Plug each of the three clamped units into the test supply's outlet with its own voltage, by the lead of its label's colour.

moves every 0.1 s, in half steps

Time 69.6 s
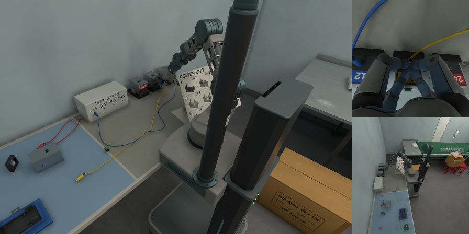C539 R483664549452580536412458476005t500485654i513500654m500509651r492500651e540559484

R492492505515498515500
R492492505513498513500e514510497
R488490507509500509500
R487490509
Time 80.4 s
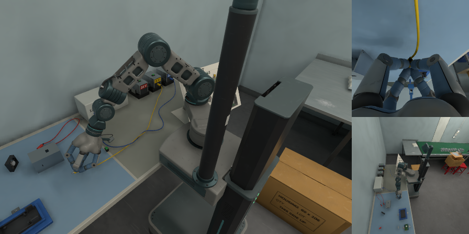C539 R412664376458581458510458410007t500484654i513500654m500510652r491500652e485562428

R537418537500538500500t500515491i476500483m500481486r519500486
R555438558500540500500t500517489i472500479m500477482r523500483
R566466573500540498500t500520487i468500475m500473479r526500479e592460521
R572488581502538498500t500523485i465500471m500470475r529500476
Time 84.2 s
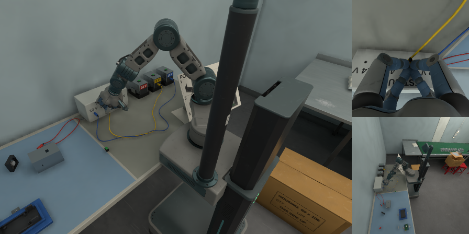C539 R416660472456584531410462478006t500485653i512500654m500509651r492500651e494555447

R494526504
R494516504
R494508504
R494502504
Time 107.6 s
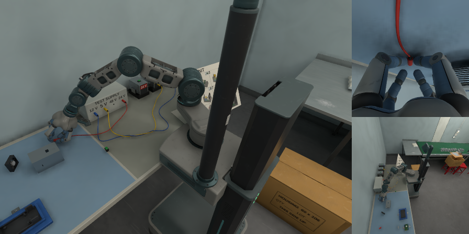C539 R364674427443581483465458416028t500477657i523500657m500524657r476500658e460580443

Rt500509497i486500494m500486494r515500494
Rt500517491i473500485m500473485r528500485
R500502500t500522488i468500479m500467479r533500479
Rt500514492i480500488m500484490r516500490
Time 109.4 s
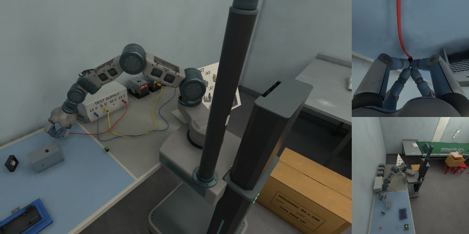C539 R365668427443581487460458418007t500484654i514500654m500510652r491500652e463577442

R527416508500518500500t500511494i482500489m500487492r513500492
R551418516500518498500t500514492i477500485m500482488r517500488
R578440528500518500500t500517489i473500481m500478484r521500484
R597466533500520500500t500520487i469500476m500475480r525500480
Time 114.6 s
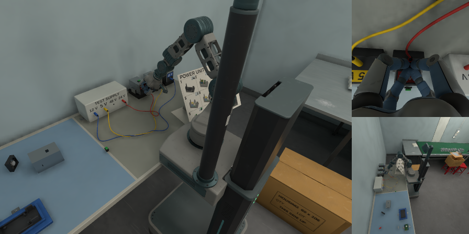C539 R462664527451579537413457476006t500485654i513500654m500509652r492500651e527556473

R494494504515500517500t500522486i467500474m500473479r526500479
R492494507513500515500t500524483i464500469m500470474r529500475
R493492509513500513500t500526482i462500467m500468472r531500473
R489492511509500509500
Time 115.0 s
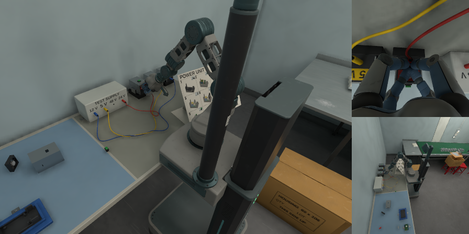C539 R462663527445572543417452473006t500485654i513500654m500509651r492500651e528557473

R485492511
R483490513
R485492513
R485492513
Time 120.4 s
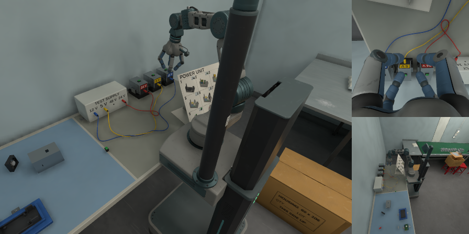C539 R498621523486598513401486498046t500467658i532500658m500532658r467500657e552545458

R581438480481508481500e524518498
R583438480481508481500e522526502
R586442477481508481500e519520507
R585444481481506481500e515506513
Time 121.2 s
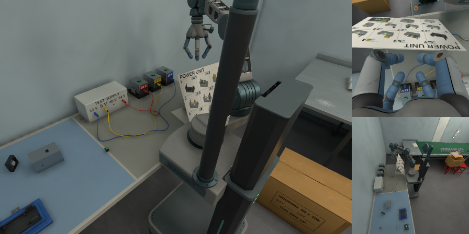C539 R538600515512598485401513510046t500467658i532500658m500532658r467500657e561549462

R564532517479508484500
R539532517481506485500
R525526514487504489500
R512514505494502494500
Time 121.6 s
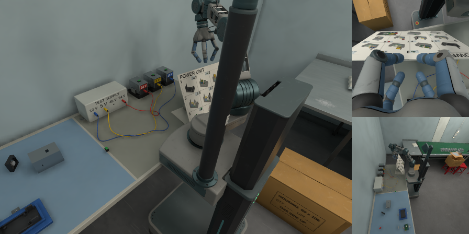C539 R547605518519594473403523512046t500467658i532500658m500532658r467500657e561553471

hold
hold
hold
hold
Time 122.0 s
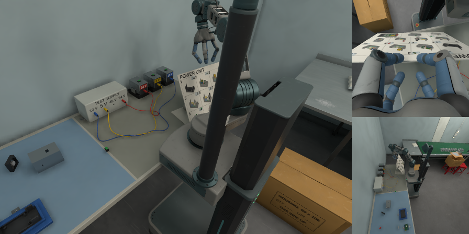C539 R548607518521593471404525512046t500467658i532500658m500532658r467500657e561554471

R500508494500498498500
R501520486498498496500
R505530482496500496500
R509534483494500496500
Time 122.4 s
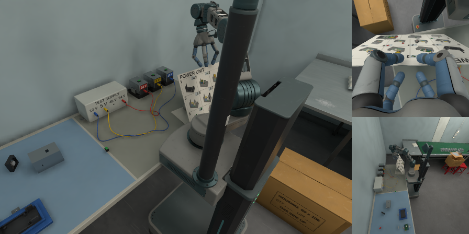C539 R549611515523592469404527511046t500467658i532500658m500532658r467500657e562554471

R511532485494500496500
R509530487494500496500
R507522489494500496500
R506516494
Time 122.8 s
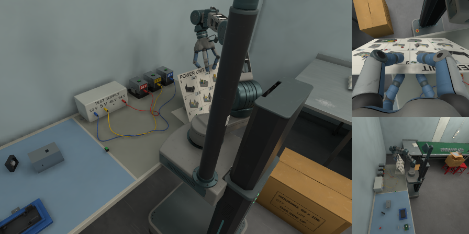C539 R551617513526590465405530509046t500467658i532500658m500532658r467500657e562556471

R504510496498500498500
hold
hold
hold
Rt500506500i495500500m500495500r504500500
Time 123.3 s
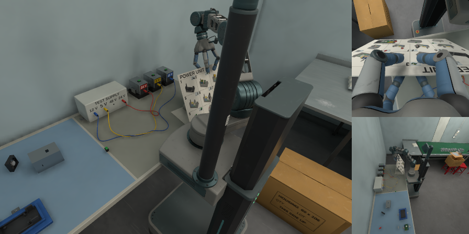C539 R551617512526590465405531509046t500468658i532500658m500532658r467500657e563557471

hold
Rt500506500i495500500m500495500r504500500
Rt500506500i495500500m500495500r504500500
Rt500506500i495500500m500495500r504500500
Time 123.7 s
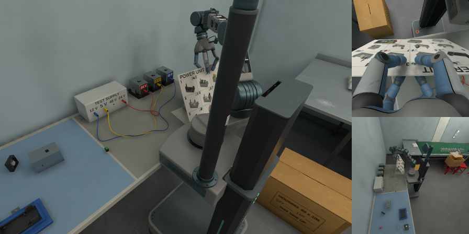C539 R551617512526590465405531509033t500475658i527500658m500527658r472500657e563557471

Rt500506500i495500500m500495500r504500500
Rt500506500i495500500m500495500r504500500
Rt500506500i495500500m500495500r504500500
Rt500506500i495500500m500495500r504500501
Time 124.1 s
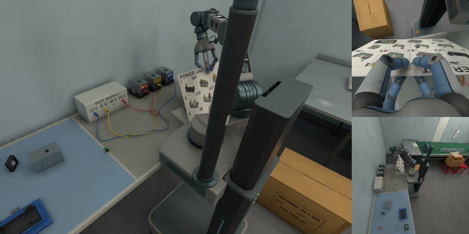C539 R551617512526590465405531509018t500484658i520500658m500520658r477500657e563557471

Rt500506500i495500500m500495500r504500501
Rt500506500i495500500m500495500r505500500
Rt500506500i495500500m500495500r506500500
Rt500501500i494500500m500499500r506500500
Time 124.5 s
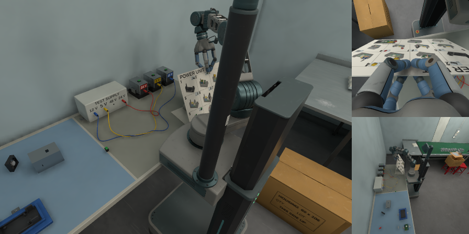C539 R551617512526590465405531509008t500489659i514500658m500516658r483500658e563557471

Rt500500499i494500500r506500500
R500500500i494500499r501500499
hold
Rt500508496i490500494m500490495r511500494
Rt500514493i482500489m500482490r520500490
Rt500517491i477500485m500476486r525500486
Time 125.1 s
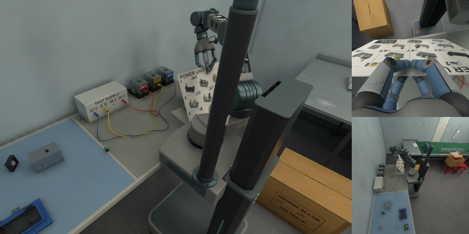C539 R551618513526590465405531509006t500490658i511500658m500514657r486500657e563557471

Rt500516491i477500485m500478487
R500494498m500479488r522500487
R502484496500498500500
R501472492m500480488
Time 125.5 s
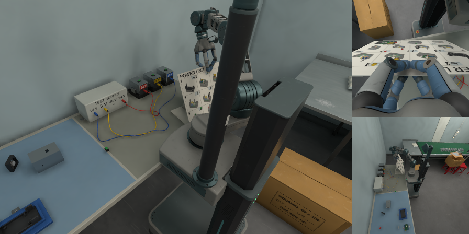C539 R551617512526590465405531509004t500490657i510500657m500513657r487500657e563556471

R497462488500496500500
R481456481500496500500e490482479
R456456473500496500500e480484475
R435466467500496500500
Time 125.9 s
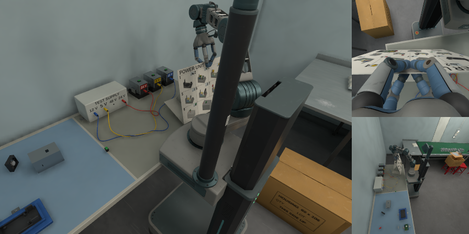C539 R547608509527590466405531506004t500490658i510500658m500513657r487500657e561553467

R425480466
R423492468498496500500
R421496470t500516490i477499485m500481489r521499488
R421498468500496500500
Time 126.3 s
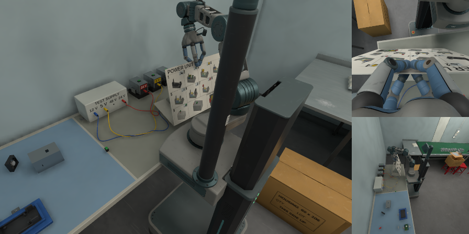C539 R534606502528590466405531504004t500490658i510500658m500513657r487500657e553550464

R423500464500496500500
R427500460498496500500
R428498457498496500500e465502491
R430498453500496500500t500517490i477499484m501481489r520499488e463506487
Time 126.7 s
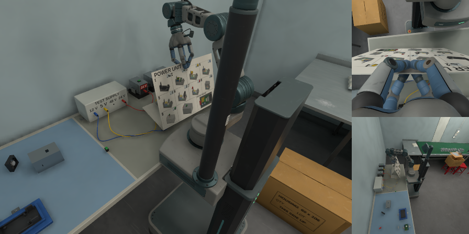C539 R516606494529590467405531501004t500490657i510500658m500513657r487500657e545549462

R434498449500496500500i477499484m501481489r520499488
R438498445i477499484m501482489r520499488
R439500443500496500500i477499485m501482490r520498489
R441498440i476499485m501482490r520498489
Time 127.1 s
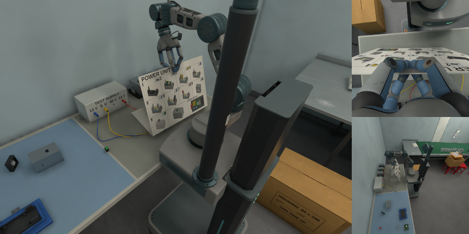C539 R502606482530590468405531498004t500490657i510500657m500513657r487500657e539549458

R441498438498496500500i476498485m501482490r520498489
R441498440498496500500i476498485m501482490r520498489
R441498440i476498485m501482490r520498489
R443500440500498500500i476498484m501482490r520498489
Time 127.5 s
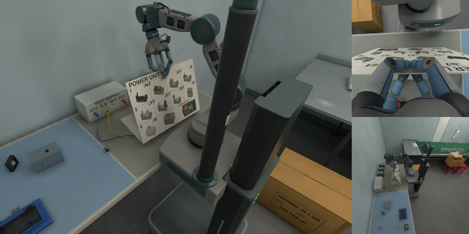C539 R490606470531590469405531496004t500490657i510500658m500513657r487500657e531550454

R443506440500496500500i476498484m501482490r520498489e459518483
R446512446i476498484m501482490r520498489
R454520455498496500500i476498484m501482490r520498489
R466524471i476498484m502482490r520498489
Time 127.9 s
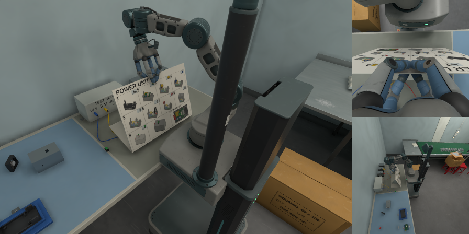C539 R480608460532590470405531494004t500490657i510500658m500513657r487500657e522554451

R479530488500498502500i476498484m502482490r520498489
R486528501500498502500i476498484m502482491r520498489
R485524513i476498484m502482491r520497489
R481522517i476498484m502482490r520497489
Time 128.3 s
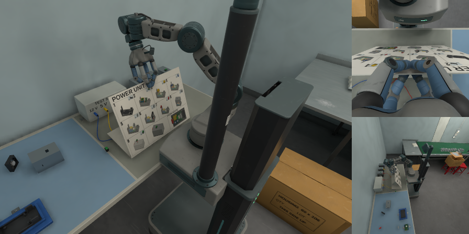C539 R475614458532590470405531492004t500490657i510500657m500513657r487500657e518557451

R485520517i476497484m502482490r520497489
R493516511i476497484m502482490r519497489
R498514506i476497484m502483490r519497489
Ri476497484m502483490r519497489
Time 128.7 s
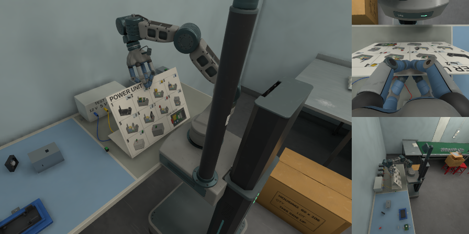C539 R472615460531590470405530492004t500490657i510500657m500513657r487500657e515559453

Rt501517489i476497483m502483490r519497489
Rt501517489i476497483m502483490r519497489
Rt501517490i476497484m502483491r519497490
Rt501517490i476497484m502483491r519497490
Rt501517490i476497484m502483491r519497490
R504506500t501517490i476497484m502483491r519497490
R504504500t501513493i481498489m502487494r514497493
R504504500t500505498i493499497m501496498r505499498
Rt500499500i501500500m500501500r499500500
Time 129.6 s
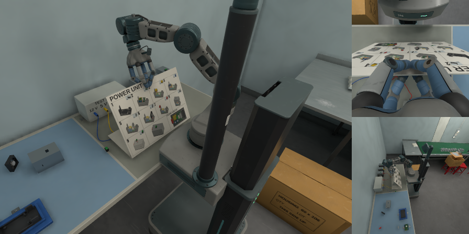C539 R472615460531590470405530492005t500490657i511500658m500513657r487500658e515558453

Rt500497500i503500500m500503500r497500500
Rt500495499i505500499m500505499r495500499
Rt500483499i516500499m500516499r484500499
Rt500482499i516500499m500516500r483500499
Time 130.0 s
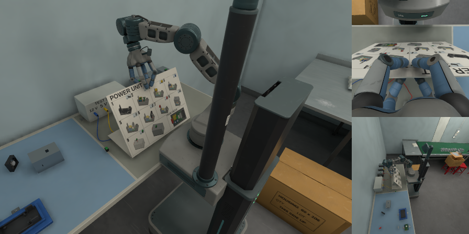C539 R473616460532590470405531492027t500478657i521500657m500523657r476500657e515559453

Rt500490500i510500500m500508500r490500500
Rt500498501m500501501r498500501
hold
Rr503500500
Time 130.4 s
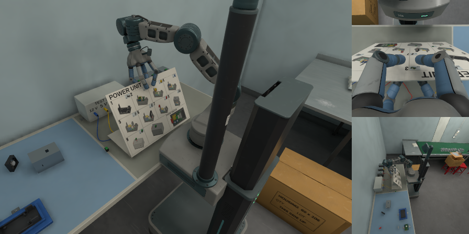C539 R473616460532590470405531492038t500472657i528500657m500528658r471500658e516559453

Rt500501500r502500500
R500498500t500494500i506500501m500506500r495500500
R496490502t500488500i512500501m500512500r489500500
R492480507
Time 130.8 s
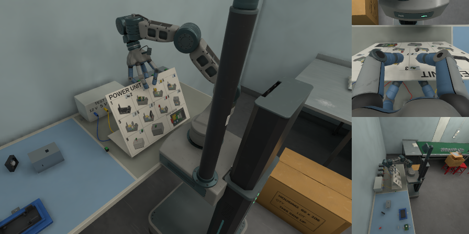C539 R472614461532590470405531492053t500464658i535500658m500535658r465500658e515558453

R491470509506500506500
R491462509513500513500
R498448502520500521500
R504440498524500526500
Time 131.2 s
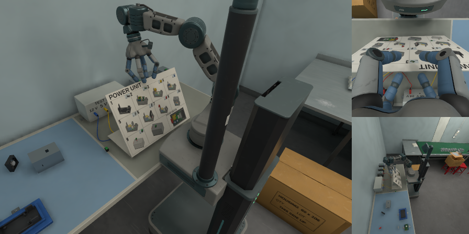C539 R470607462524594477403523494061t500460658i540500658m500539658r461500658e520553452

R511438491526500528500
R517442485524500528500
R517454485520500523500
R515468489515500515500
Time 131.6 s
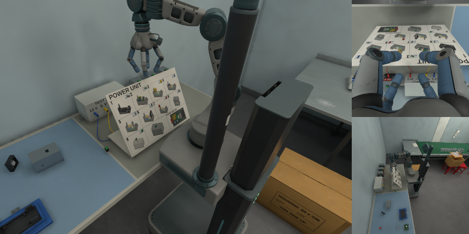C539 R473595460504600496400504496061t500460658i540500658m500539658r461500658e537543446

R511476491511500511500
R507478489509500511500
R511476487509500511500
R513478487513500513500e513514489
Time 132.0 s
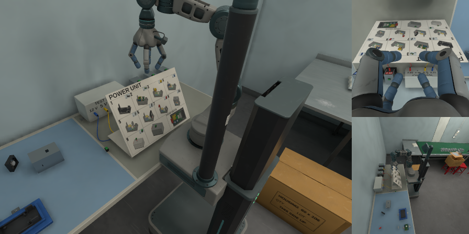C539 R475590458496600504400496497061t500460658i540500658m500539658r461500658e546541445

R515482487515500515500e507518485
R515486489515500517500e506522477
R513488491513500517500e504524474
R511490491513500515500
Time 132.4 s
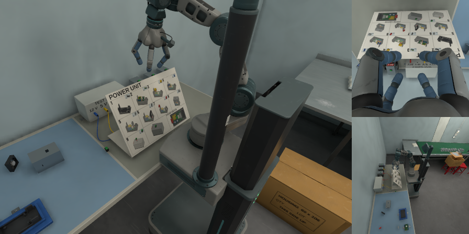C539 R478586455484597515401484495061t500460658i540500658m500539658r461500658e547545441

R506494496509500509500
hold
hold
hold
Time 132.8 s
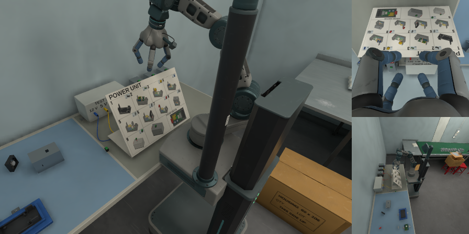C539 R478586455481597518402482495061t500460658i540500658m500539658r461500658e547547438

hold
hold
hold
hold
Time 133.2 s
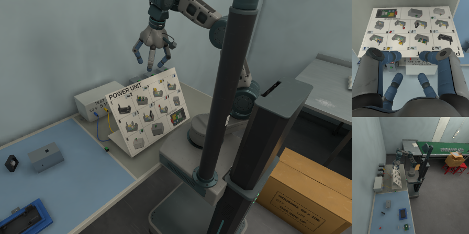C539 R478586455481597518402482495061t500460658i540500658m500539658r461500658e547547438

hold
hold
hold
hold
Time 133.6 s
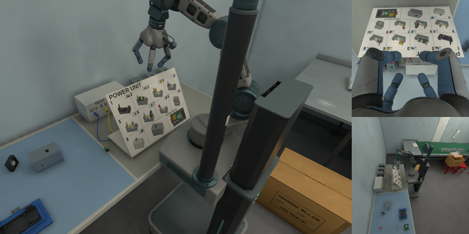C539 R478586455481597518402482495061t500460658i540500658m500539658r461500658e547547438

done
